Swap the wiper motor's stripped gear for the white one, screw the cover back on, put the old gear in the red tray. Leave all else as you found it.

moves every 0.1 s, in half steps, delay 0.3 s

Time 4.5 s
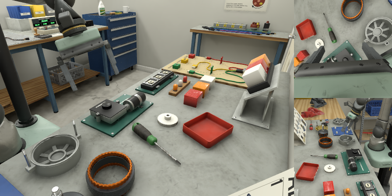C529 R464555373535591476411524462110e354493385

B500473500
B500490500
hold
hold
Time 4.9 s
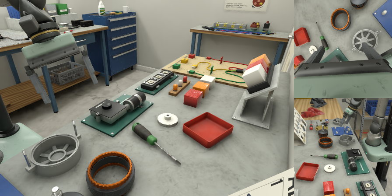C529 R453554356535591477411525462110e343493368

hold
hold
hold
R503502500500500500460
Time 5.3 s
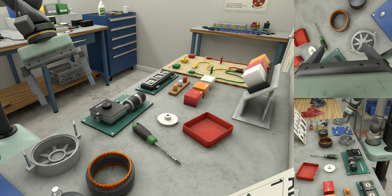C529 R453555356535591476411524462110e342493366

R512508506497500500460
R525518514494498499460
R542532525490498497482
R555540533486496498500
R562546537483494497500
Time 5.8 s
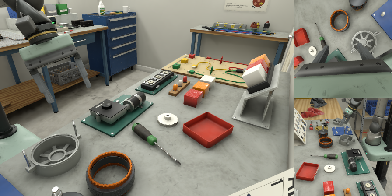C529 R454555356535590476411524462070e343493366

R566548539482492498500
R566550539480488499500
R569552539478486501500
R568550541480484502500
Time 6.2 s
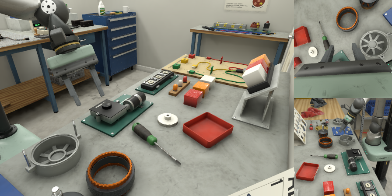C529 R465564363537587468412522457052e356493366

R566548539478482503500
R559544535478482503500
R551538530481484504500
R537526521486490505500
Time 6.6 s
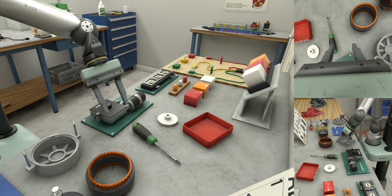C529 R480575372540582459417513446052e376496368

R521514512492494503500
R509506506496496501500
hold
hold
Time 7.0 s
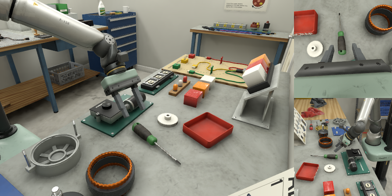C529 R491583378542577452423501436052e392501372

hold
R504518495500500500497
R507540493
R510558490
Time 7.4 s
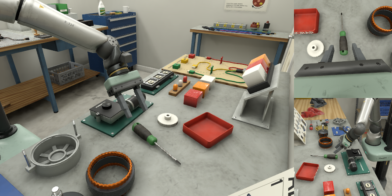C529 R492584379542576451425500434052e393502372

R511564488
R509554489
R505536494
R502516499
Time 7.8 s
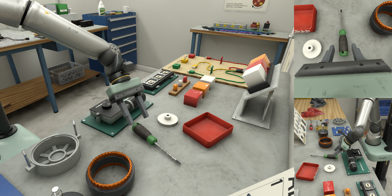C529 R494591378542576451425500434049e397504373

R502504499
hold
hold
R500500500500500500460
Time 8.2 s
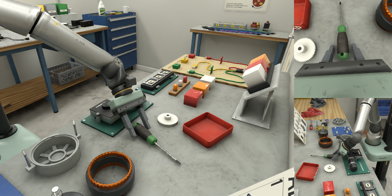C529 R495600376542576451424500434049e401506373

R500500500500500500460
R500500500500500500467
hold
R497490502
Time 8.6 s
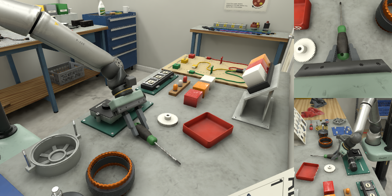C529 R495600376542576451425500434032e401506373

R493472507
R489446515502502499500
R484424526504504499500
R482412537510508500500
R483412549517514500500
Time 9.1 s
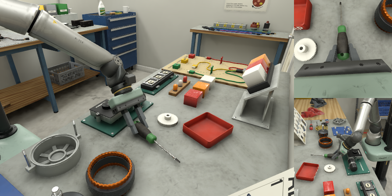C529 R494597377542576451425500434032e399505373

R485420559524524500500
R489428569533532501500
R492436572537536504500
R493442573537540504500
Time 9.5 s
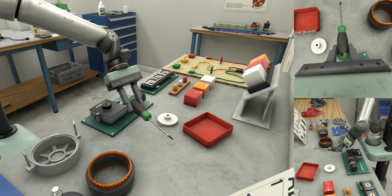C529 R491579385539580455420505440032e392501372

R492450576535544505500
R494460578533544506500
R492466576532546507500
R489474578527548508500
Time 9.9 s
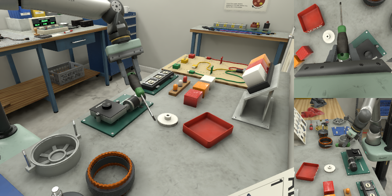C529 R488564400527591468407516467032e394503374

R489484578525548507500
R487492580523550508500
R487498575520548511500
R488506570516546509500
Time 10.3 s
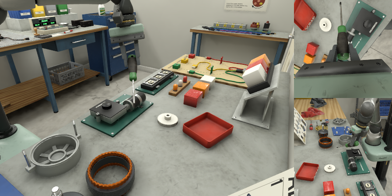C529 R486557418513598484401514506032e402508380

R490508556512538506500
R493504539509524506500
R496502522505514504500
hold
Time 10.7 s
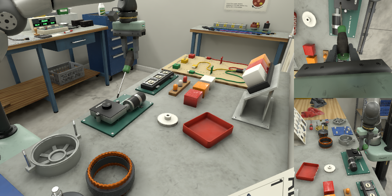C529 R484556434503600496410504543032e408513387

hold
hold
hold
R500518500500500500507
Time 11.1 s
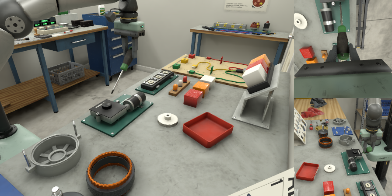C529 R482557440500600500416500554032e410516389

R499538498
R499548498
R498544497498500501500
R492524489495500503500
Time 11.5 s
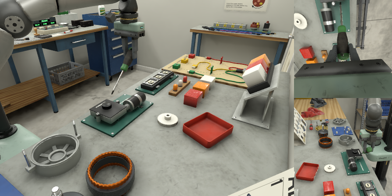C529 R482558440500600500416500554032e409515389

R487500478492500506500
R481482469487500506500
R478474464482500510500
R478472464482500513500
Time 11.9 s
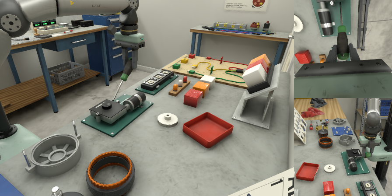C529 R482567439499600499416500554033e409514387

R478474464482500513500
R478478464482500513500
R477480467482500510500
R482486471486500508500
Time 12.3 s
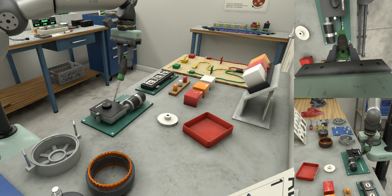C529 R477562432492599488416500554032e408514388

R487490478490500507500
R494496487493500505500
R498498497
R497500500498500501507
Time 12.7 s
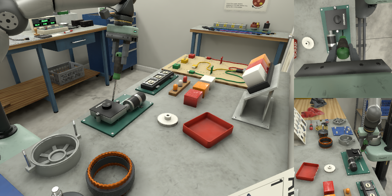C529 R472558425485596476416500554032e407513388

hold
R500500500
hold
hold
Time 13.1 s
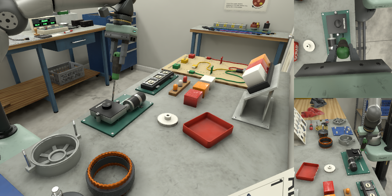C529 R471558423483595474416500554032e407513388

R502476499503506498490
R504452495507520493500
R502440482511548488500
R499442471510576483500
R496462473503594480500
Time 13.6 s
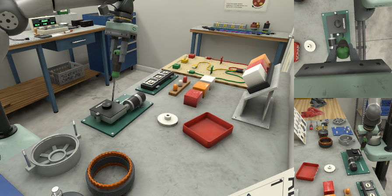C529 R472554423484596476418500557031e407513388

R499486484496602481500
R500498490493604483500
R499500488492604486500
R499500488495604486500
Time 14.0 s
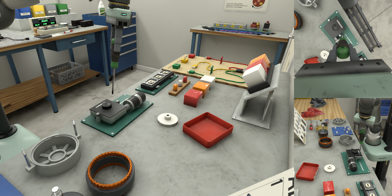C529 R472544418487599490466505594031e403509383

R499500488495604486500
R499498488496604488500
R500500490496604488500
R499500488499606488500
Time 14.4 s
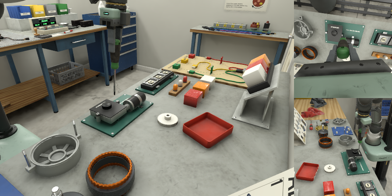C529 R472544415491599494544509589031e397505382

R499498488500606490500
R499498488501606492500
R500502490503606493500
R501508492501604494500
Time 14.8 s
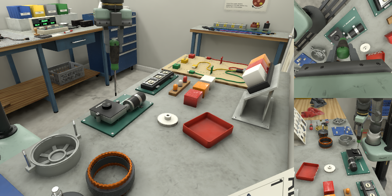C529 R471544413497600497595504530031e391503382

R504516495500598497500
R503514498500576500500
R502508499500550500500
R500504500500526500500
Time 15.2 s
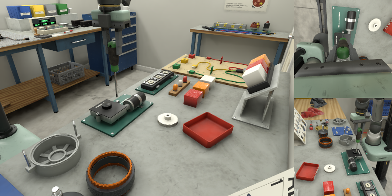C529 R472546411500600500588500453031e388501381

hold
hold
hold
R500504500
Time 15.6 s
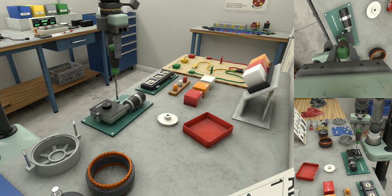C529 R472547411500600500568500427031e387501382

R500508500
R500512500
R500514500
R500510500
R502508499498492501500
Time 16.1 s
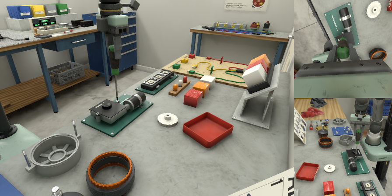C529 R472548411500600500568500427031e387501382

R500508500498452501500
R500508500500410500500
R500506500500390500500
R498506501499386498500
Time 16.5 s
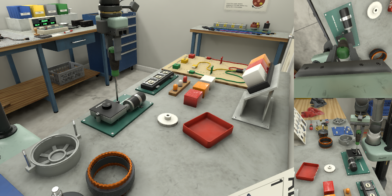C529 R472549411500600500570500429031e387501382

R497506500499386498500
R499506498500386500500e499500498
R502506499498386501500
R500506500497384500500
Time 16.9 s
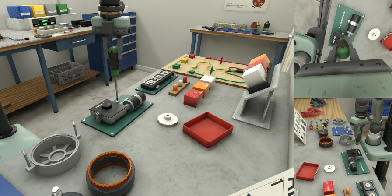C529 R471550411500600500600500497031e387500380

R500506497500384500500
R500506497500386500500
R500506497500386500500
R500506497500386500500
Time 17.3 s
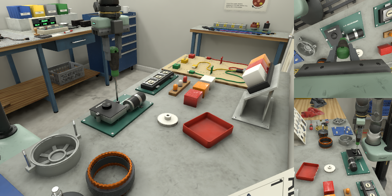C529 R471550411500600500567500574031e387500379

R500506497500386500500
R502506499500384500500
R503506498500384500500
R503506498500386500500
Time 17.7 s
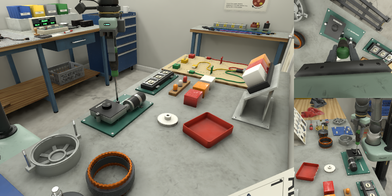C529 R471549410500600500487500599031e388500376

R503506498500386500500
R502506499500386500500
R503506500500384500500
R503506500500386500500
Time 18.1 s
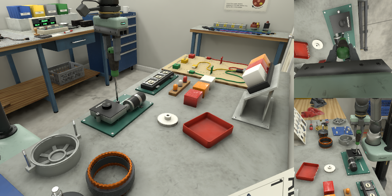C529 R471549410500600500416500554031e389500374

R504506499500386500500
R503506500500384500500
R503506500500384500500
R503506500498394501500
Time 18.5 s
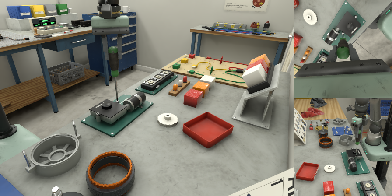C529 R471549410500600500404500471031e390500372

R503506500498434501500
hold
R502506499500496500500
hold
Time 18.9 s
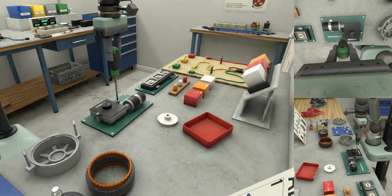C529 R472549410500600500458500409031e391501369

R502504499
R500496500
R500490500500508500500
R500488500500546500500
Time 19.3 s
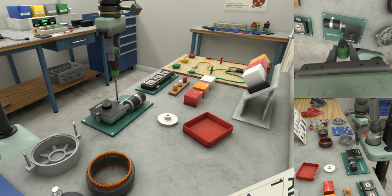C529 R472549410500600500467500405031e392501369

R499494498500590500500
R499500498500608500500
R497500500500610500500
R499500498498612501500
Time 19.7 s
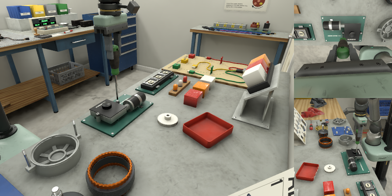C529 R472548410500600500445500416031e392501370

R497498500500612500500
R498500501500612500500e490496514
R497500500500612500500
R498500501500612500500
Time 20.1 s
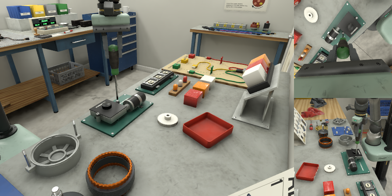C529 R472548410500600500401500486031e390501372

R498500501500612500500
R498500504500612500500
R500500503500612500500
R500500503500612500500
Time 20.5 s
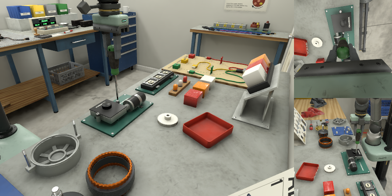C529 R471548410500600500425500566031e389500374

R501500502500612500500
R501500502500612500500
R501500502502612499500
R501498502502612499500
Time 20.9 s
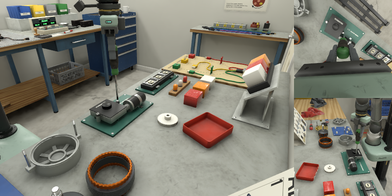C529 R471548410500600500500500600031e388500376

R501498502500612500500
R501500502500612500500
R503500500500612500500
R502500499500612500500
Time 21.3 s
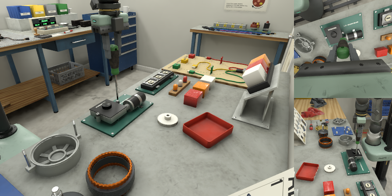C529 R471548411500600500576500565031e387500378

R503504500500604500500
R500508500500564500500
R500512500500514500500
R500508500500460500500
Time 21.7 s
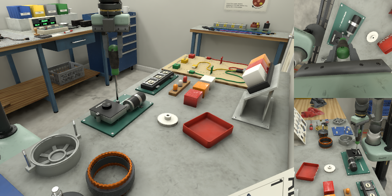C529 R472548411500600500599500486031e387500380

R500504500500418500500
R499504498500400500500
R497504500499396498500e496500498
R499504498499394498500
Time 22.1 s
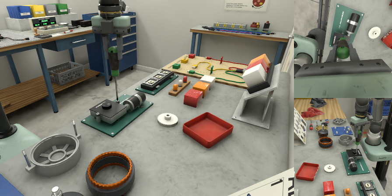C529 R472549411500600500599500490031e387500380

R499504498500394500500
R500504497500396500500
R499504498499396498500
R500504497500396500500
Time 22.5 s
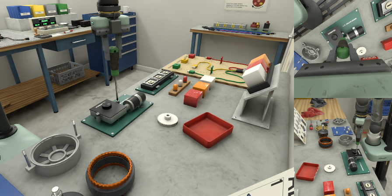C529 R471549411500600500578500563031e387500379

R500504497500396500500
R502504499499394498500
R502504499499394498500
R503504498500394500500
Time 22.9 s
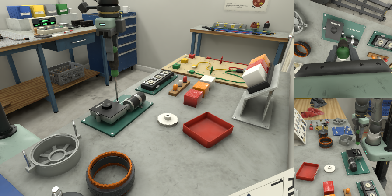C529 R471549410500600501511499599031e387500377

R503504498500396500500
R502504499500396500500
R502504499500402500500
R502504499500438500500
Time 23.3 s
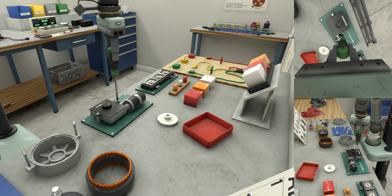C529 R471549410500600500437500578031e388500375

hold
hold
R500504500500498500500
hold
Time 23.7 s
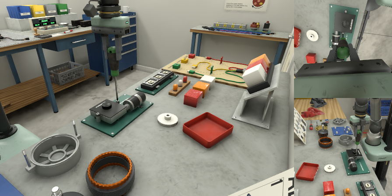C529 R471549410500600500406500533031e389500373

hold
R500496500
R500490500500506500500
R500490500500542500500
R498496501500582500500
R498498504500598500500
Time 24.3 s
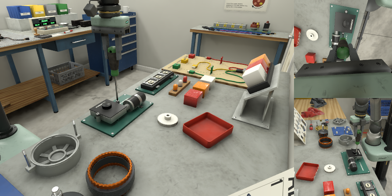C529 R471549410500600500406500533031e389500373

R498498504500602500500
R500500503500604500500
R500500500500604500500
R501500502500602500500
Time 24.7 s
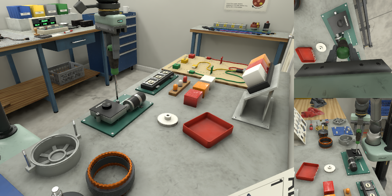C529 R471548410500600500441500581031e388500374

R501500502500602500500
R500500503500602500500
R501498502500602500500
R503498500500602500500
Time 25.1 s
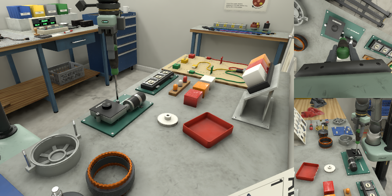C529 R471548410500600500516500599031e388500376

R504500502500602500500
R501500502500604500500e496500515
R501500502500604500500
R502502499500602500500
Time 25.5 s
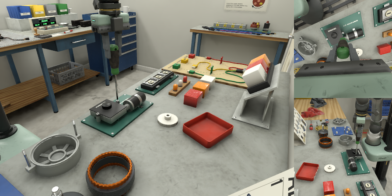C529 R471548411500600500581500559031e388500378

R503504498500594500500
R502508499499560498500
R500512500499512498500
R498508501500454500500
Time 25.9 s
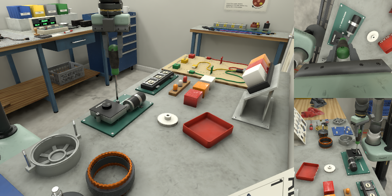C529 R472548411500600500599500485031e387501381

R498504501500410500500
R498504501500392500500
R499504498500386500500
R499504498500386500500
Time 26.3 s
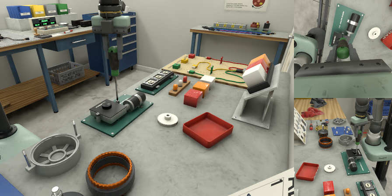C529 R471549411500600500600500492031e387500381

R499504498500386500500
R499504498500386500500
R499504498500386500500
R500504497500386500500
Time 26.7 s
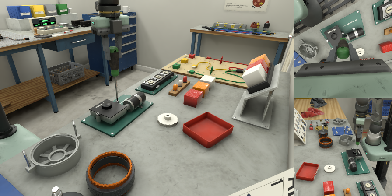C529 R471549411500600500572500569031e387500378

R500504497500384500500
R500504497500384500500
R500504497500386500500
R502504499500386500500
